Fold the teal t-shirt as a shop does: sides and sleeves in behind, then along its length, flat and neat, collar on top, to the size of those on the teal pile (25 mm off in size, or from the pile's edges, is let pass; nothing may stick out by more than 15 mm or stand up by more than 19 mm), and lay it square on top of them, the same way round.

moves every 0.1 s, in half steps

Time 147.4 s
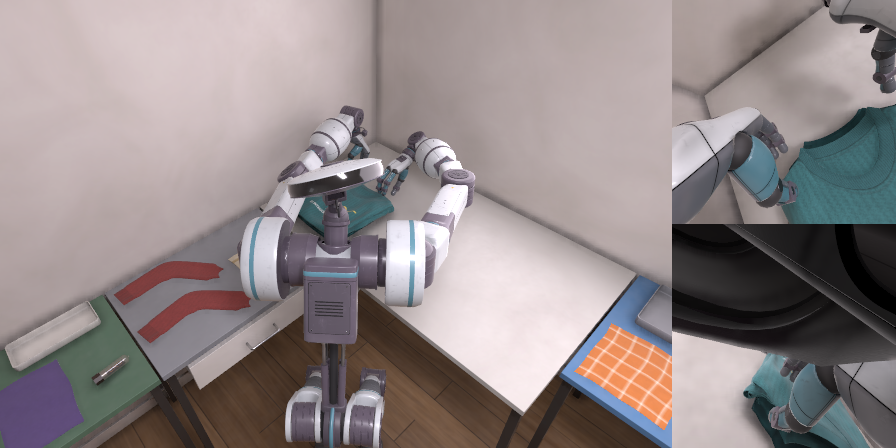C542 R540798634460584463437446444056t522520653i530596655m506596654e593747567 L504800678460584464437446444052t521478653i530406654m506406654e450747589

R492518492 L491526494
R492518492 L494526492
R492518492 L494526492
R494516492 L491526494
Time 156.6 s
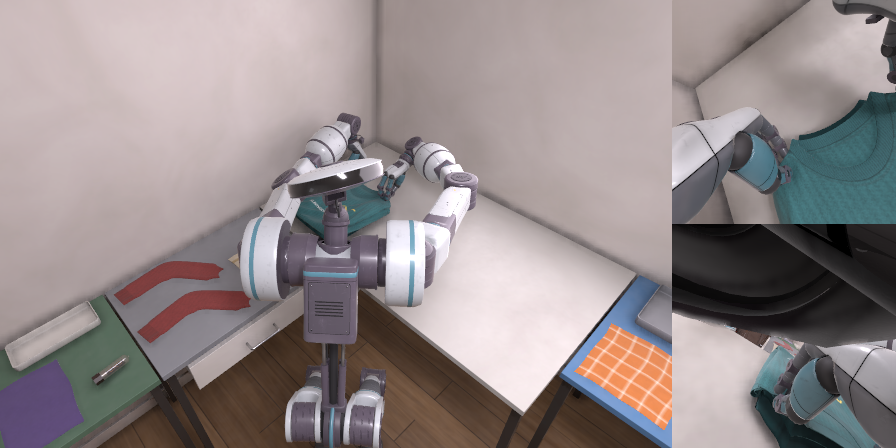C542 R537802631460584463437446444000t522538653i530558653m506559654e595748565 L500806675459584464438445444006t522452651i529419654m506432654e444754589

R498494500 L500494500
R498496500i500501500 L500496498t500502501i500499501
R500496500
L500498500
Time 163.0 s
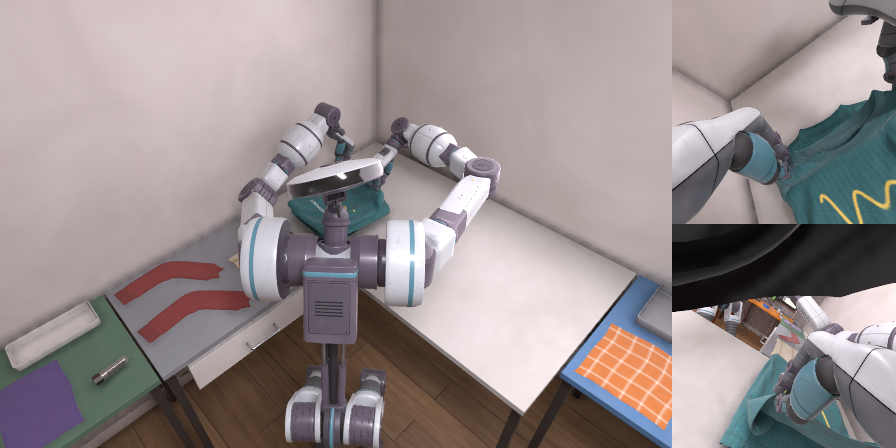C542 R525780620475594478430467437000t521539652i530557653m506557653e609731559 L489783664474594478430466437000t521450655i530433656m506438656e412760585

R476468480506500493500 L478468480504500493500t502483494i499511496
R478468480506500493500 L477468478504500493500
R476468480506500493500e508470494 L475468477506500493500t502480493i499513495
R477468478506500493500e505468495 L476468480506500493500t502481494i499511496e458502487
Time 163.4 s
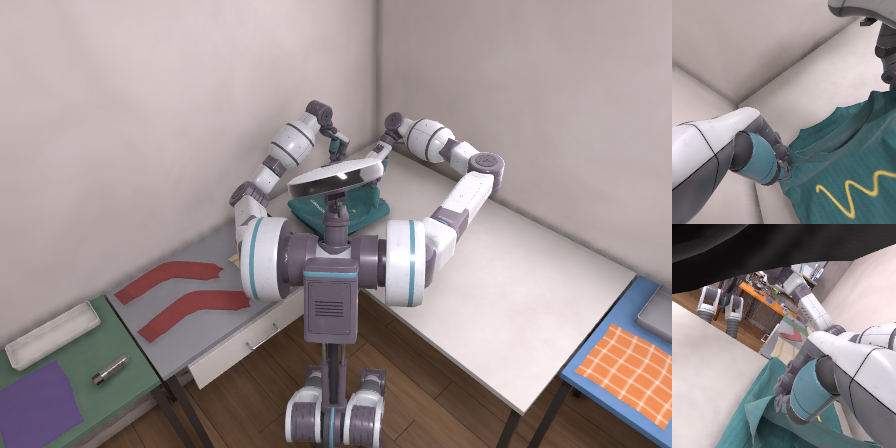C542 R520773616481596482428474436000t520539652i530556652m506557653e611726558 L484776660479596482428473436000t521451654i530433656m505439655e404762583

R477466478505500495500e505474495 L476468480506500493500t502482494
R476466480505500495500e503476497 L476466480504500493500t502481494
R476468480506500493500e503474495 L475468477504500493500t502482494
R476468480506500493500e498472500 L477468478506500493500
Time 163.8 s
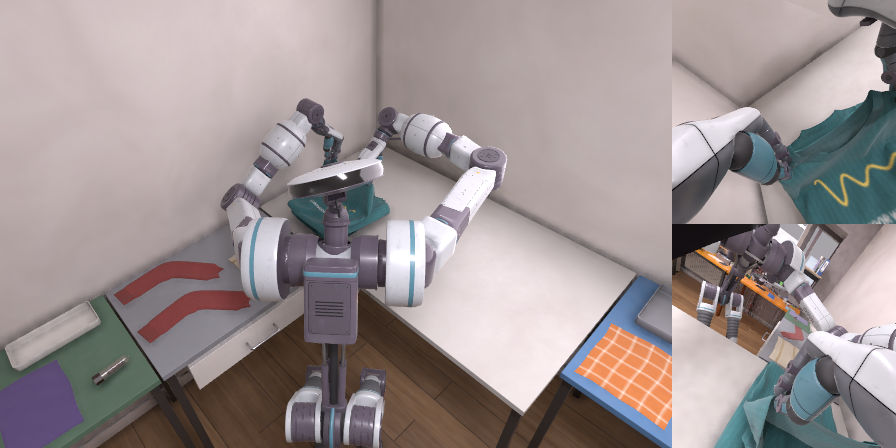C542 R516767612485598486427479435000t520539652i530556652m506557653e611720557 L480770656484598486427478435000t521451655i530433656m505438655e396763581

R477466478505500495500e501470496 L475468477506500493500
R475468477505500495500e501474496 L477470478504500493500
R477468478506500493500 L474468479504500493500t502481494
R476470480506500493500 L477468478504500493500t502482494
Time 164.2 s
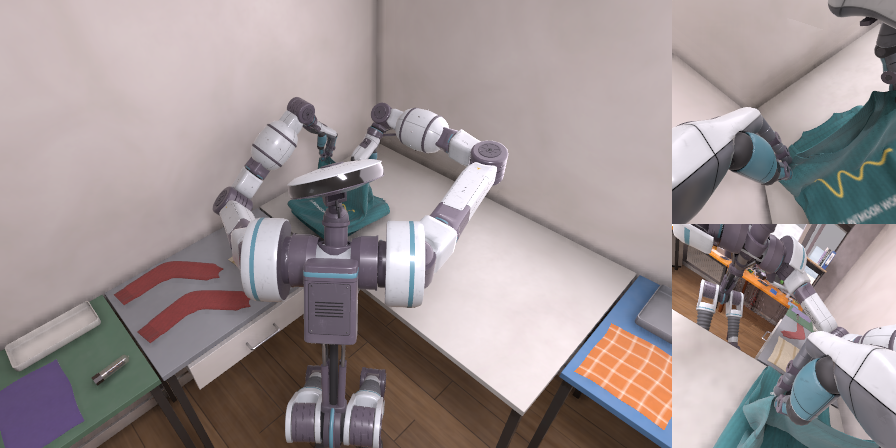C542 R511760607490599491426487434000t519539652i530555652m506557653e611714557 L474762651489599491426486434000t521450655i530433656m505438655e389764578

R476466480505500495500 L475466477506500493500
R475468477505500495500 L475470477506500493500
R475470477505500495500 L475470477505500495500
R475472477506500493500e489466501 L475472477503500495500
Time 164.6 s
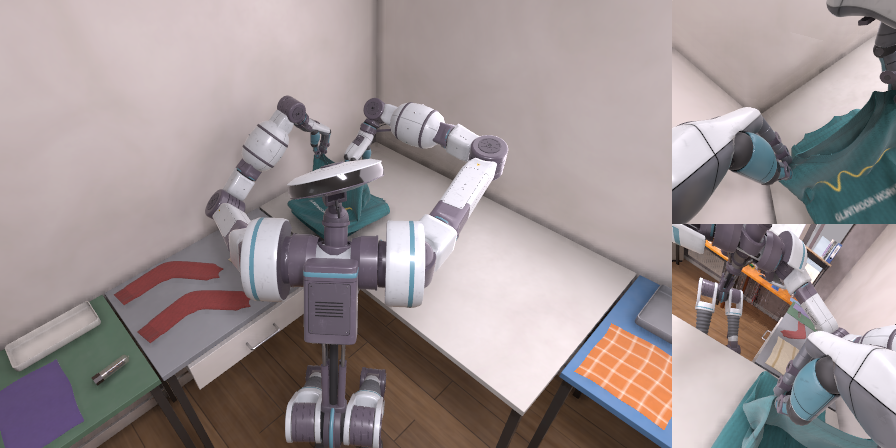C542 R506753603494600495426493433000t519539652i530555652m506557653e610709557 L469756647494600495426492434000t521450655i530433656m505438655e382764575

R475472477506500493500 L475472477504500493500
R475470477506500493500t503509498i500497499 L473470477506500491500
R473472475506500493500t503508498i500498499 L473472475506500493500
R473468477506500493500 L473470477506500493500
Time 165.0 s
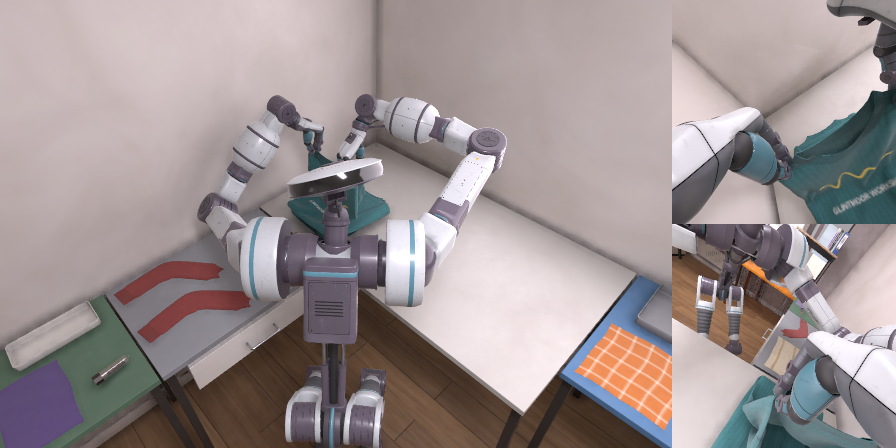C542 R500747598500600500425500433000t519540652i530555652m506557653e608702557 L464750642499600500426499433000t521450655i530432656m505438655e376764571

R475470477506500493500e485466501 L475472475506500493500
R475472477506500493500e486462499 L473472477506500493500
R473472475506500493500 L473472475506500493500
R471472474506500493500 L471472474506500493500
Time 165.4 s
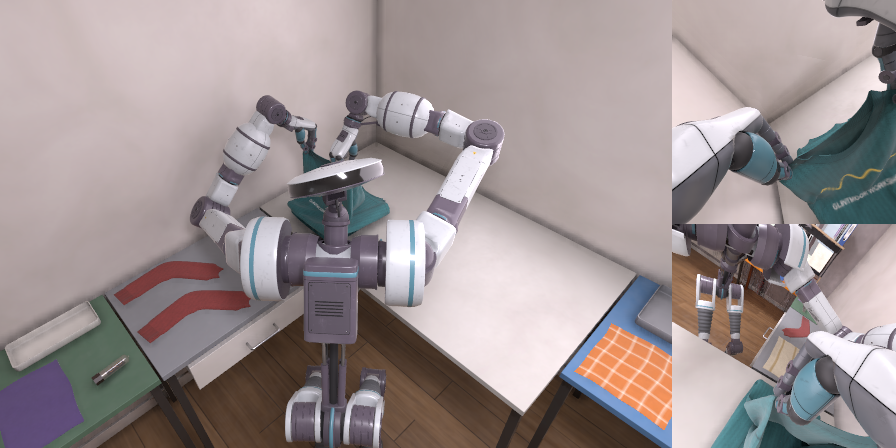C542 R495741593505600504426507433000t519540652i530554652m506557653e604695557 L458744637504600505426506433000t521450655i530432656m505438655e370764567

R471476474506500493500 L471476474506500493500
R471476474508500494500 L471476474506500491500
R471480474508500494500 L471478474506500491500
R471480474506500493500e477466501 L469482474504500493500
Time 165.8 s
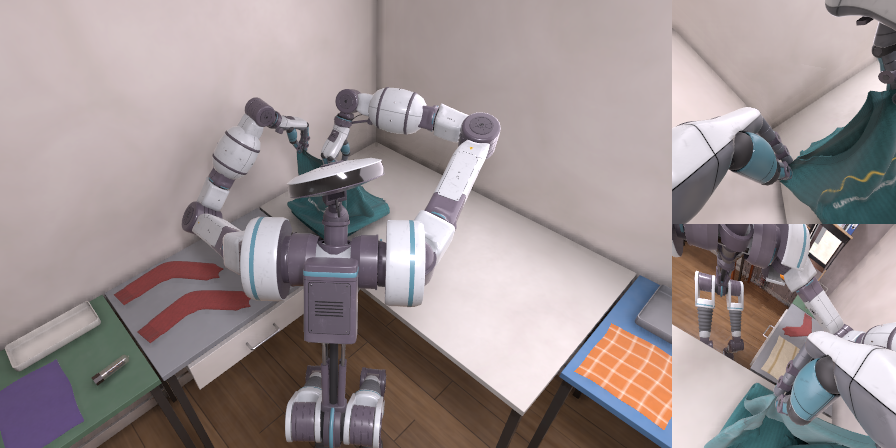C542 R489736588510599509426514434000t519540652i530554652m506557653e600689558 L453739632510599510426514434000t521450655i530432656m505438655e363765561

R470482472506500493500e475464500 L468482471506500493500
R468484471506500493500e475466500 L468484471506500493500
R468486471506500493500 L468486471506500493500
R471488474505500495500 L471488474504502493500
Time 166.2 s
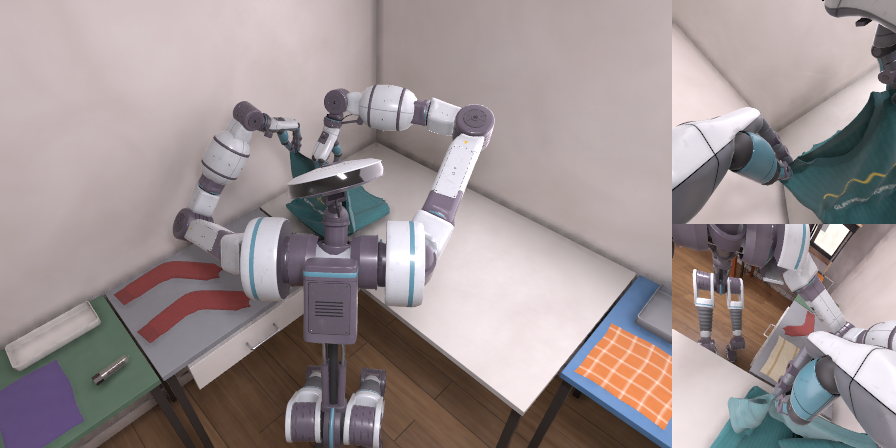C542 R483733583516598514427521435000t519540652i530554652m506557653e595682558 L446735626515598514427521434000t521450655i530432656m505438655e356767555

R475490477505500495500 L475492477503500495500
R480492483503500495500 L480494481503500495500
R483494485503500497500 L483494484503500497500
R486496488502500499500 L486496488503500497500
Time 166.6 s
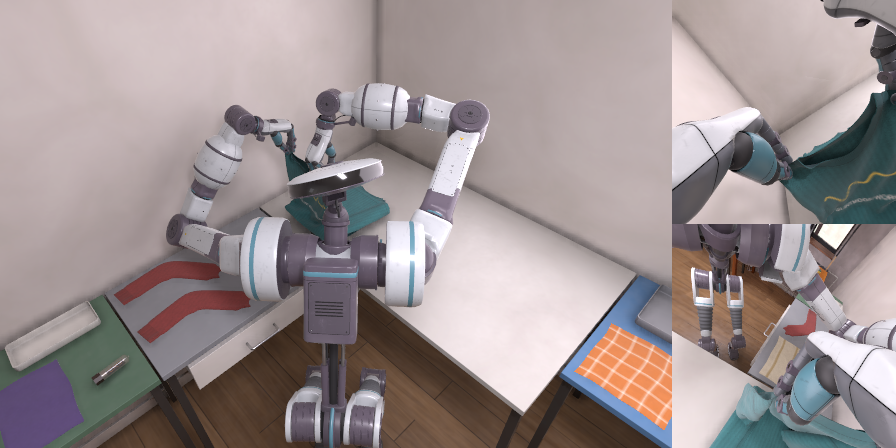C542 R479732579519597516428525435000t519540652i530554652m506557653e591678558 L442734622518597517428525435000t521450654i530432656m505438655e351768549

R490498489502500499500 L490498491
R495498495
hold
hold
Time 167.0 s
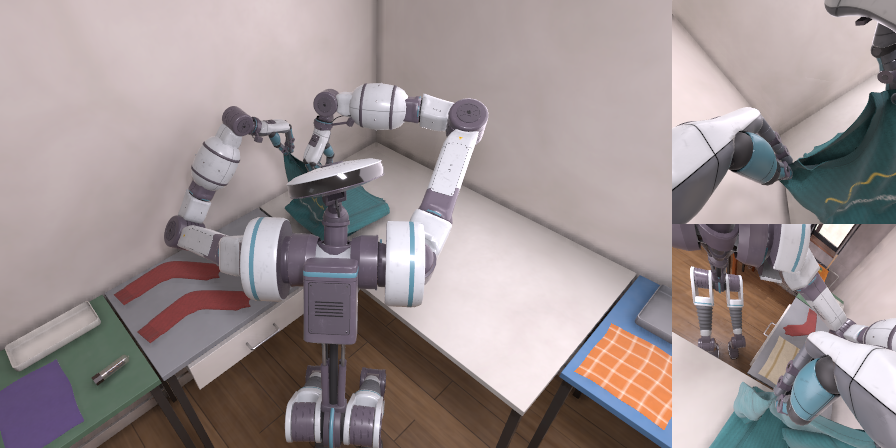C542 R478731578519597517428526436000t519540652i530554652m506557653e589677559 L441734621519597517428526435000t521450654i530432656m505438655e350769548

hold
hold
hold
hold
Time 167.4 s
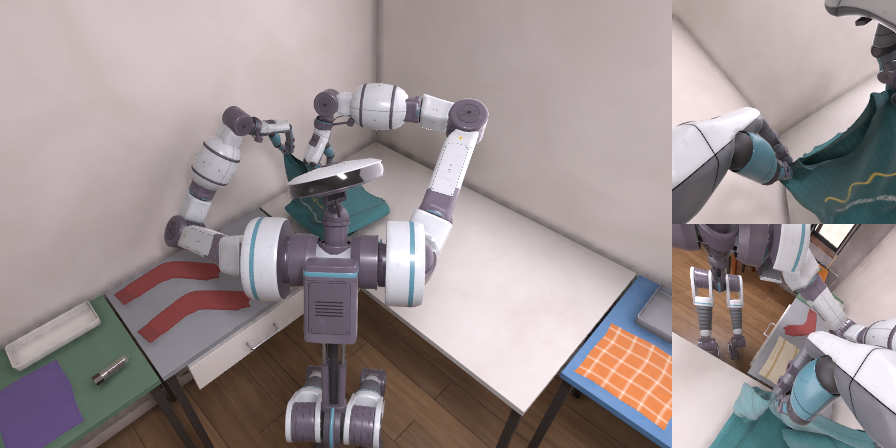C542 R478731578519597517428526436000t519540652i530554652m506557653e590677559 L441734621519597517428526435000t521450654i530432656m505438655e350769548

hold
hold
hold
hold
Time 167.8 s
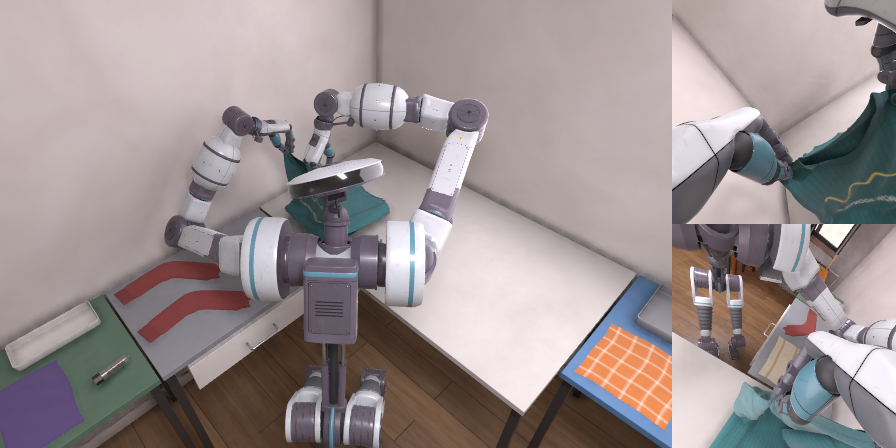C542 R478731578519597517428526436000t519540652i530554652m506557653e590677559 L441734622519597517428526435000t521450654i530432656m505438655e350769548

hold
hold
hold
hold
hold
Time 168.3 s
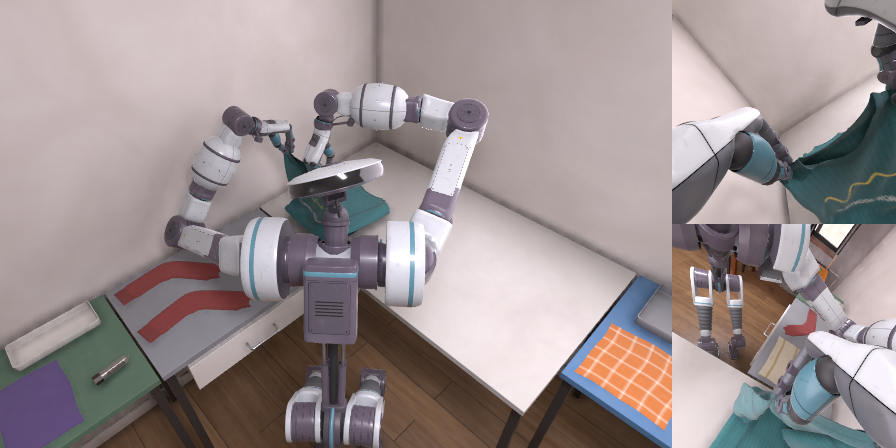C542 R478731578519597517428526436000t519540652i530554652m506557653e590677559 L441734622519597517428526435000t521450654i530432656m505438655e350769548

hold
hold
hold
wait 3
Le485486492
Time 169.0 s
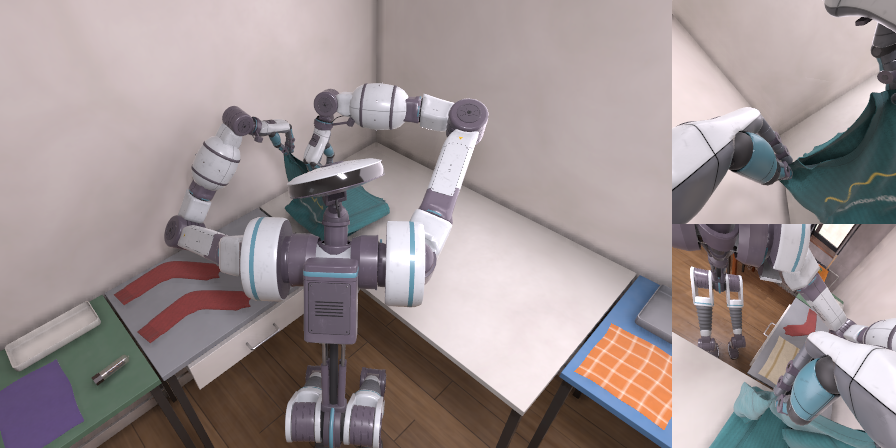C542 R478731578519597517428526436000t519540652i530554652m506557653e590677559 L441734622519597517428526435000t521450654i530432656m505438655e350769548

Re499492498 Le466464479
L498498500t502481494e455448472
Lt503479493i500513495m501506497e454442470
Lt503476491i500515494m502507496e454442468
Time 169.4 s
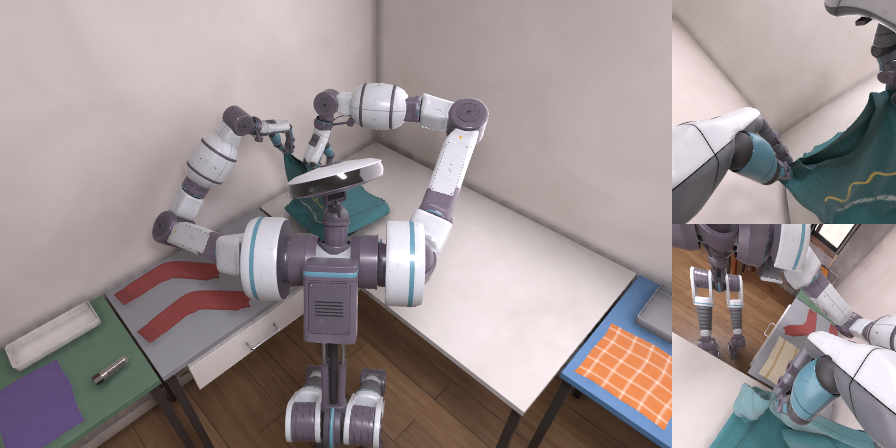C542 R478731578519597517428526436000t519540652i530554652m506557653e589677558 L441734621519597517428525435000t521450655i530432656m505438655e342759543

Lt503474490i499517493m502508495e460444470
Rt504507499 Lt503471489i498518492m501509495e464446470
Lt503469487i498520491m501511494e469448474
Le473450475
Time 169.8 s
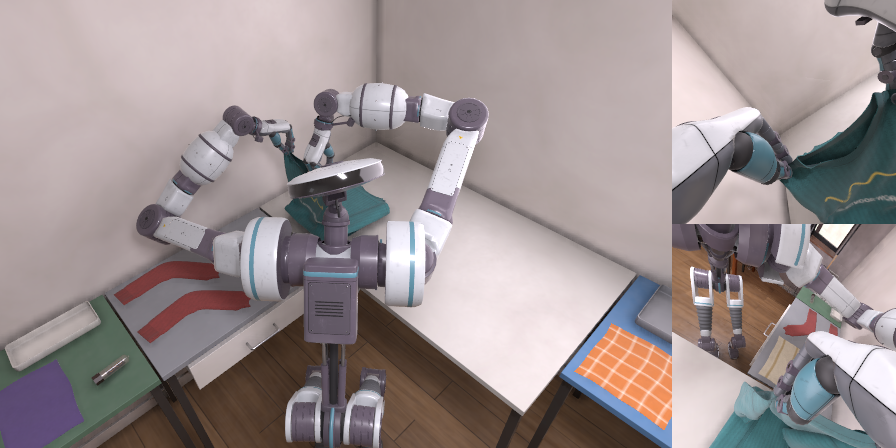C542 R478731578519597517428526436000t519540652i530554652m506557653e589677558 L441734622518597517428525435000t520449654i529432655m506438655e335747538

Le479452478
Lt503472489i500519493m500510495e481454479
L498500500t503470487i500520491m500511494e479458476
Lt503472489i501519493m500510495e481458477
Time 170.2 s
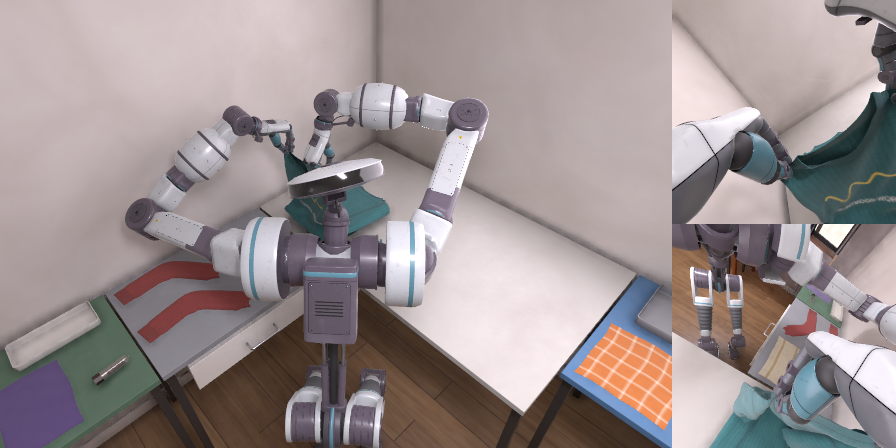C542 R478731578519597517428526436000t519540652i530554652m506557653e589677558 L441734622519597517428525435000t521449654i528433655m506438655e331738534

Lt503473490i501517493m501509495e484460480
Lt502480493i501513495m501507496e489466485
Lt501484495i499511496m501505497
hold
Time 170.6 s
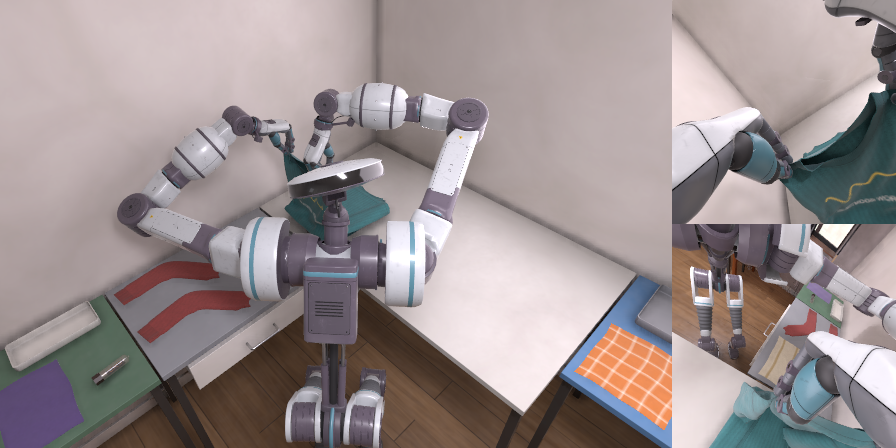C542 R478731578519597517428526436000t519540652i530554652m506557653e589677558 L441734621519597517428525435000t521449654i530432656m506438655e329731531

hold
R497502497500500498500 L497502497500500498500
R492504492 L492504492502500499500
R485506486503500497500 L485506486503500497500
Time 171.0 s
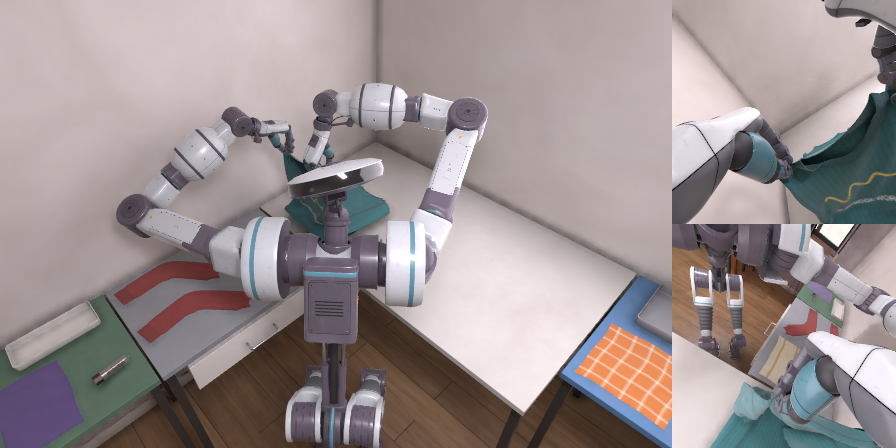C542 R477732577520596517428526436000t519540652i530554652m506557653e589676558 L440734621520596518428526436000t521449654i530432656m506437655e328731529

R482508483505500497500 L480508483503500497500
R477512478505500495500 L476512480503500495500
R473516475505500495500 L473516477505500495500
R468520471505500495500e466480504 L467520473506500493500
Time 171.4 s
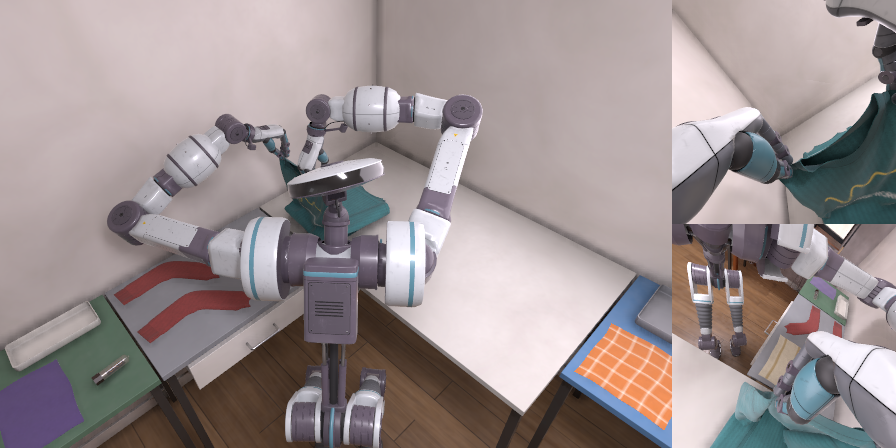C542 R473734574523595520429530437000t519540652i530554652m506557653e584674559 L437736617522595520429530436000t521449654i530432656m506437655e323731520

R465522469506500493500e462478505 L465524469506500493500
R465524469506500493500e457480506 L465526467506500493500t501483494i499512495m501507497
R466526469505498495500e459484506 L466528469506500493500t501484495i499511496m501506497
R468530470505498495500t504509498i499498499e461486507 L468530471506500493500
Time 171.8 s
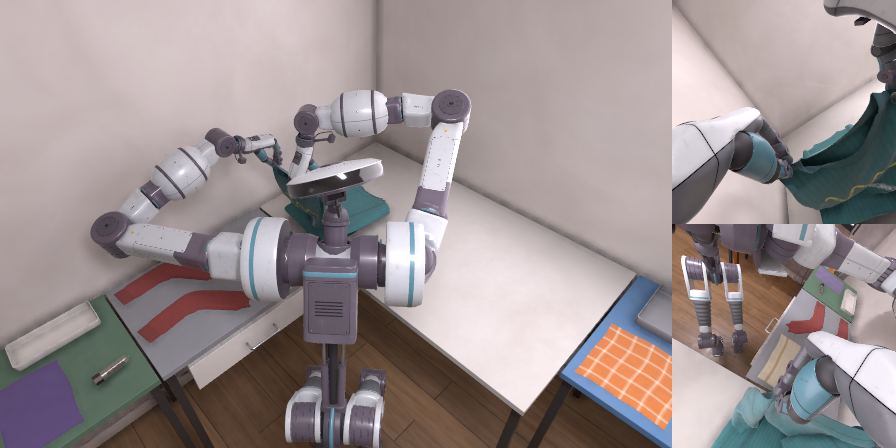C542 R466739567528593524431537438000t519540652i530554652m506557653e576670560 L429741610527593525431537438000t521449654i530432656m506437655e318728503

R470532472505500495500t504507498e459488506 L467534473504500493500
R469534474505500495500 L467536473504500493500
R470538472505500495500t504510497i500496498m500498499e461510517 L467536473505500495500i499512496
R470540472505500495500t504508498i500498499m500499499e463526526 L469538474505500495500
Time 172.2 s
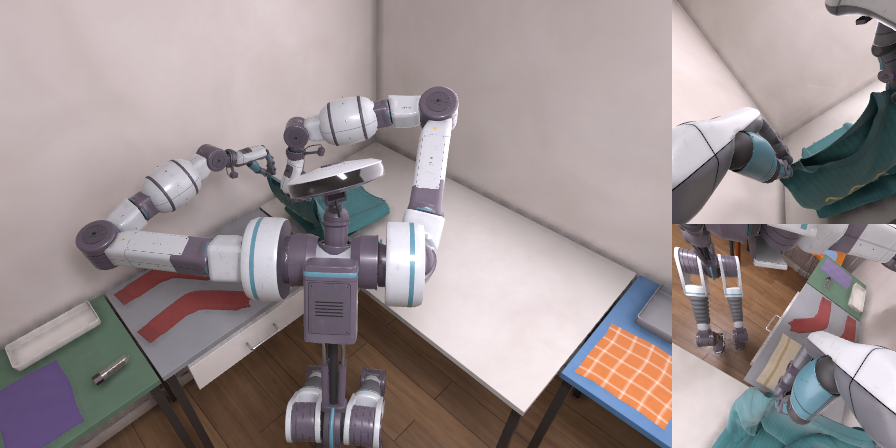C542 R459747561532591528433542439000t519539652i529554652m506557653e567669563 L422749605531591528433542439000t522449654i530432656m506437656e315723488

R471542474505500495500e461524523 L473542475503500495500
R473542477e457510514 L473546475503500495500
R473542475503500497500t504509498i500498499 L471544476503500495500
R474542473505500495500 L471542474503500495500
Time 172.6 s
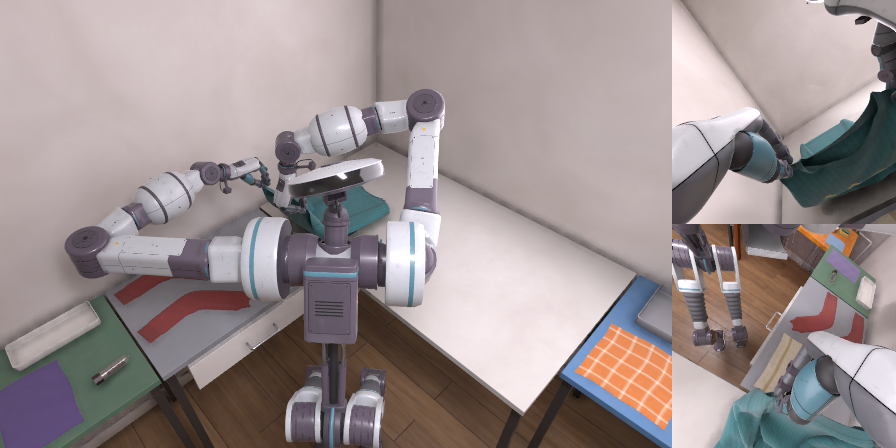C542 R453755556535589530434546441000t519539652i529554652m506557652e558671566 L416758600534589531434546440000t522449655i530432656m506437655e314719476

R472544472t504511497i500496498m500498499 L471544474503502495500
R471542474503500497500t504509498i500498499m500499500e451500506 L471544474503502497500
R473542477503500497500t504511497i500496498m501498499e450498504 L471544476503500497500
R473542475505498497500t504514497i499495498e448500504 L473544475503500497500
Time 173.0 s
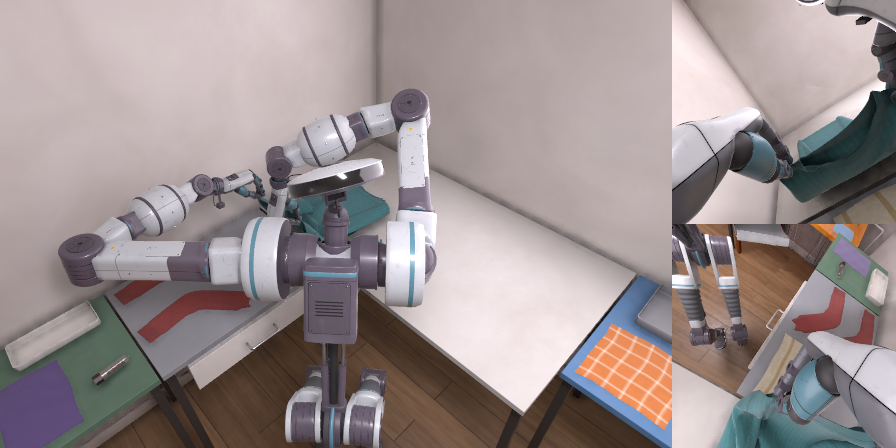C542 R448764551538586533436550442000t519540652i530554652m506557653e547671568 L411767594537587533436550442000t522449655i530432656m506437655e314717467

R472542472505498497500t504516495i499493497m500497498 L471542474503500497500
R471542474503500497500t505519494i499491496m500496498e451526515 L471542474503500497500
R473540477502500499500t505517495i500491496e460544521 L473540477503500497500
R483526485t504509498i501495498m500498499e478534515 L485526486
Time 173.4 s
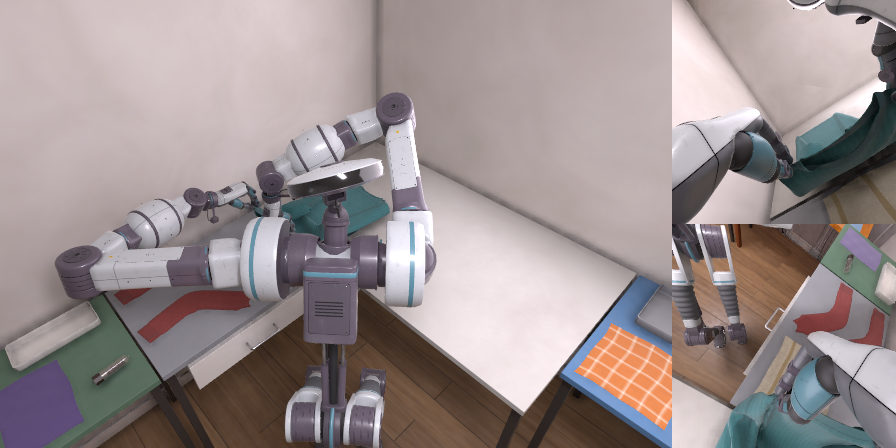C542 R442773546540585535437553443000t518541652i528555652m506557653e536676570 L405775589539585536437553443000t522449655i530432656m506437655e315721459

R495510495t504506499i501497499m500499500e492516506 L495510495
Rt504508498
Rt504507499
hold
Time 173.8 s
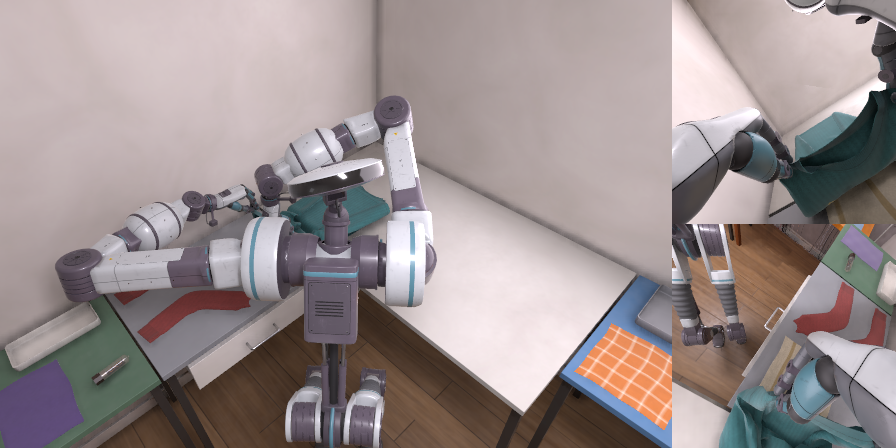C542 R441774545540585536437553443000t519541652i530556653m506558653e536678571 L404776588540585535437553443000t522449655i530432656m506437655e315721458

hold
L500500502
hold
hold
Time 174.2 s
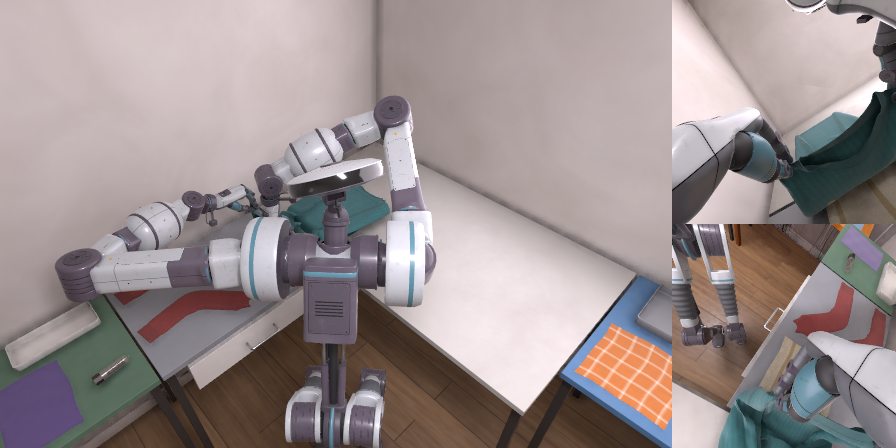C542 R441774545540585536437553443000t519541652i530556653m506558654e536678571 L404776589540585535437553443000t522449655i530432656m506437655e315721458

hold
hold
hold
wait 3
R488518489500500498500e481524510 L488518489502500499500
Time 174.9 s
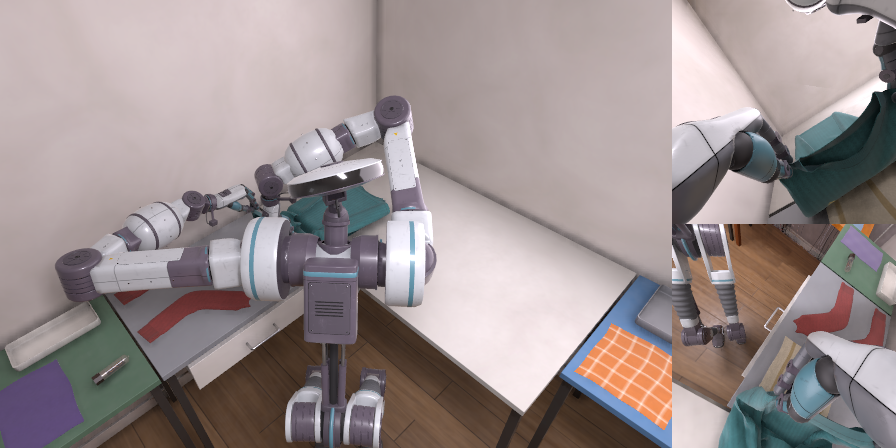C542 R441774545540585536437553444000t519541652i530556653m506558654e536678571 L404777588540585536437553444000t522449655i530432656m506437655e315721458

R477536478503500497500e462552519 L476536480503500497500e503536464
R470546472503500497500t504508498e451570523 L469546474503500495500t501483494m500507497e509550455
R469542474503500497500t504506498e456570520 L471544474t501484495m500506497e508552459
R471542474503500497500e458572519 L473546475502500499500e513550458
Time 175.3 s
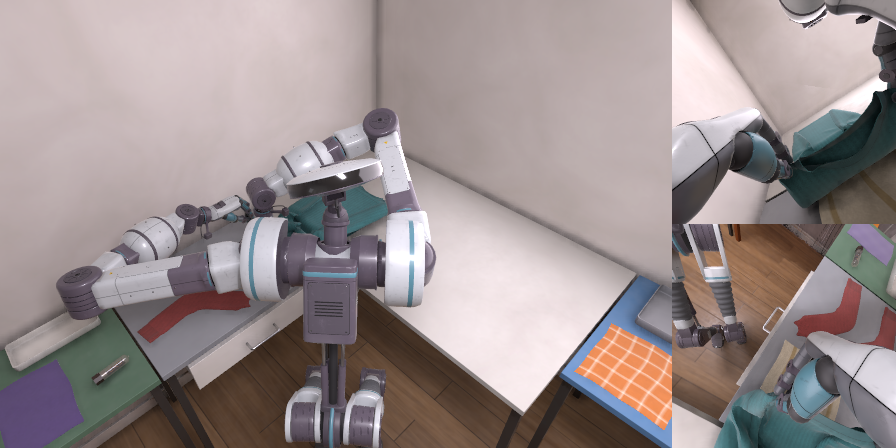C542 R435783540542583537439556445000t519541652i530556653m506558654e527691576 L398786583542583537438556445000t521449655i530432656m506438655e316730450

R473544475e459576517 L475544477502500499500t501483494m501506497e509550463
R473546475e462578513 L473544477t501484494e512548460
R473546475502498499500e462580511 L473546475500500498500
R473544475 L473546475500500498500m500506497
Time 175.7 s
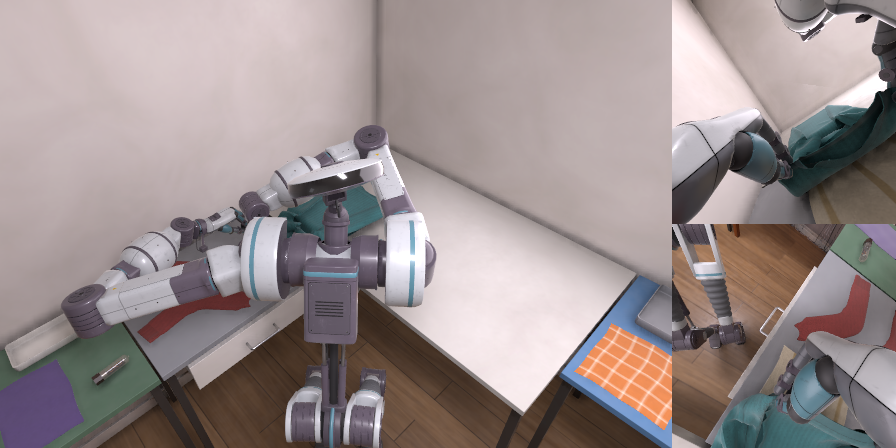C542 R430793535543582538440558445000t519541652i530556653m506558653e519707578 L393795578543582539439558445000t521450654i530433656m506438655e318740442

R471544474t504508498i499496498e464584503 L471546476
R473544477502500500500e470600503 L473544477t501482494i499512496m500506497
R475546475e471598499 L475546477500500498500t501483495i499511496
R477540478502500500500t504510497i500493497m501497498e474580496 L476540480
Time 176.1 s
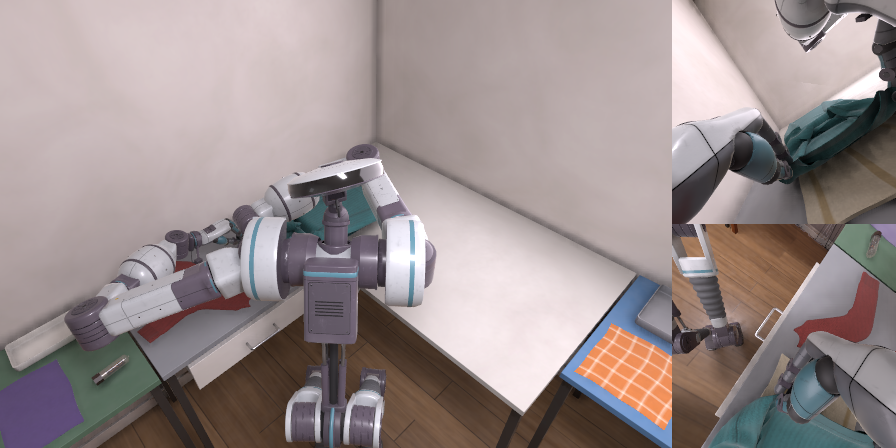C542 R424802530544581538440558446000t519542652i529557653m506558654e512725579 L387805573544581539440559446000t521450655i530433656m505438655e321746436

R478536480t504508498i500494498m501498499e475578492 L478536480
R482528483t503506499i500495498m500499499e480566491 L483530485t502482494
R486524488e482552489 L486526488t502483494
R490518489e486542490 L490518491
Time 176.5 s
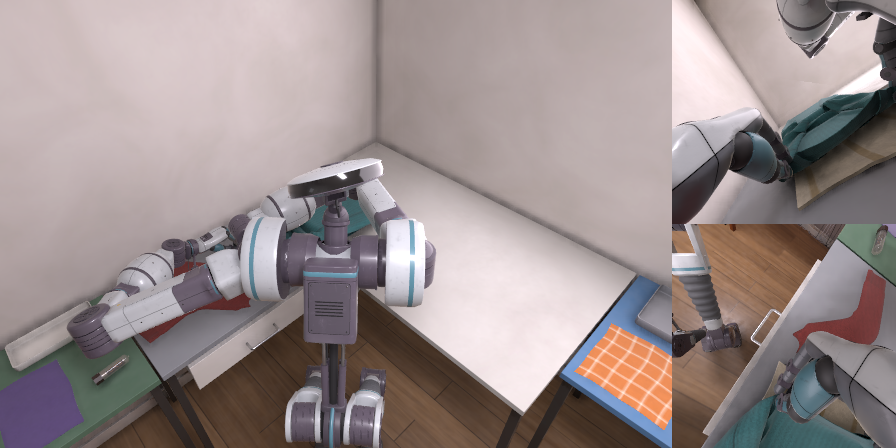C542 R421808527544581539440559446000t519542652i530557653m506558653e508739577 L384810570544581539440559446000t521449655i530433656m505438655e323750432

R494514492e495534495 L493512494
Re499520498 L497506497
R498502500
hold
R500500500 L500500500
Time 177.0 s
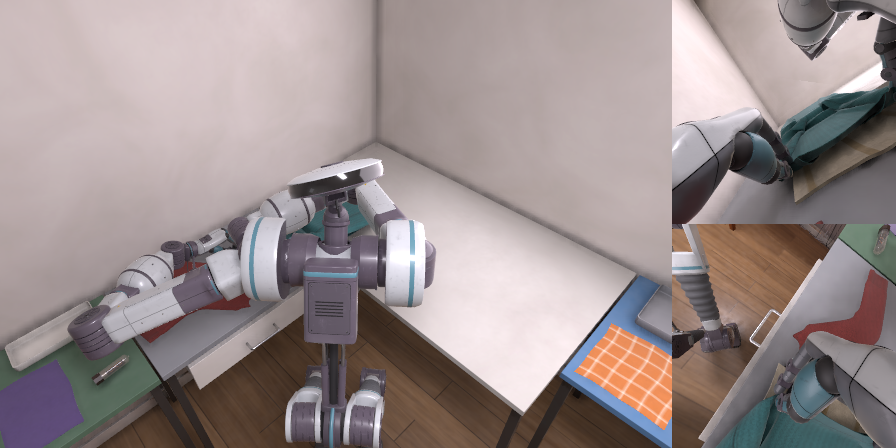C542 R420809526544581539440558446000t519542652i530557653m506558653e507744576 L383812569544581539440559446000t521449654i530433656m505438655e323750432

hold
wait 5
R499496498t503505499i499497499m500500499e499512498 L499496498t501485495i499509496m501504497
R495492495t503499500i500508502m500510501e495524495 L497492497t501498498i500499499m500494499
R492488492t502490501i500521503m500524503e490530491 L493490494t500514500i500490499m500485500
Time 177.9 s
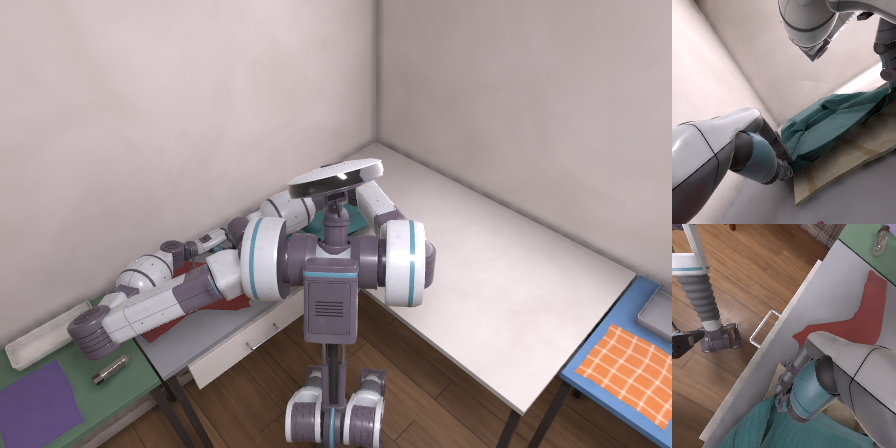C542 R420809525544581539440558446000t520541652i530559654m506561653e507746576 L383811569544581539440559446000t521449654i530431655m505436655e323750431

R491486494t502486501i500529502m500527501e488524491 L491488494t501517500i500487499m501481500
R493486494i500522500m500518500e493510496 L494488492t500521500i500481500m501487499
R493486494i500514499m500508499e490500498 L493488494t500513499i500487500m500488500
R488480489i500504499m500503500 L488482489
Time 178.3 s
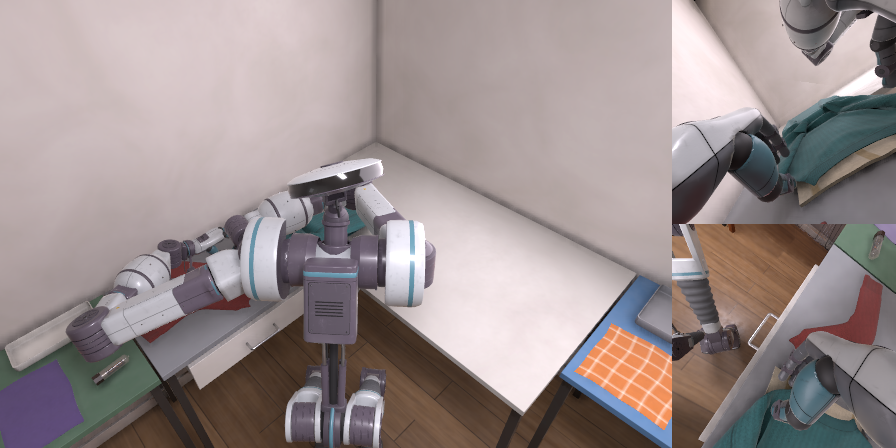C542 R418806524544581539439558446038t522528653i530587655m506587654e505749575 L381808568544581539440559446035t521470654i530413655m506417654e324749429

R482470483500500502500 L483474485500500502500i500499500
R480462483497500503500 L480466483497500503500m500498500
R485456486497500505500e489466501 L482462483495500505500e505480479
R497454495495504505500e502462507 L490458489495500505500e506490483
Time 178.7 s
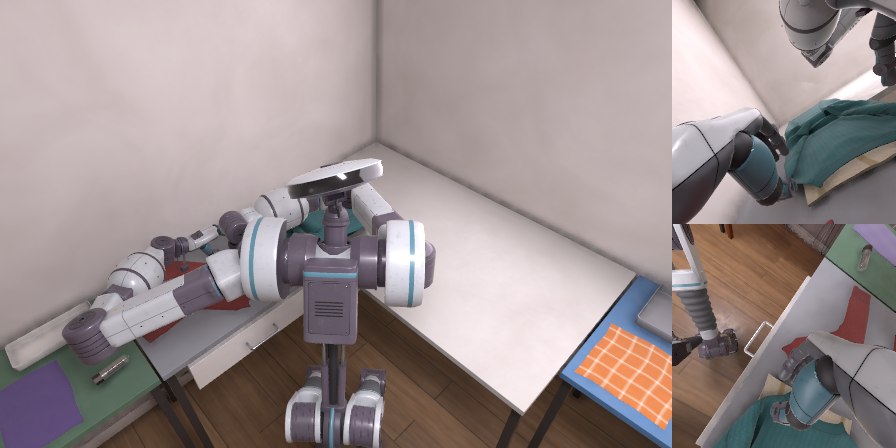C542 R414798521542583537438556445040t522527653i530588655m506588654e501746574 L377802564542583538439556445040t521472653i530412655m506412655e325745424

R506452501495508505500e516470510 L499456498495500505500e501484494
R515454508495512505500e528464513 L501458502494500507500
R522452512494518507500e537442515 L501458502494502509500
R526454513494522507500e549428518 L501458502491502510500
